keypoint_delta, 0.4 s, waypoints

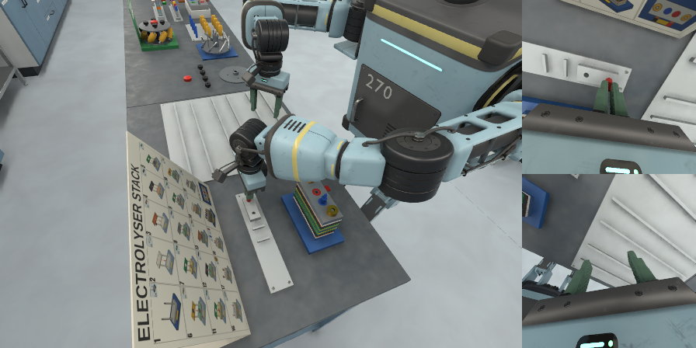R 37 437 625, 0 100 -1, -91 0 42, 65. L -3 568 404, 0 100 0, -36 0 93, 6. Base. Camera 619, 4 76 64, 100 -6 0

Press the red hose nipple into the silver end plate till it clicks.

R500500500 L513440497502500495498500506 B500500500
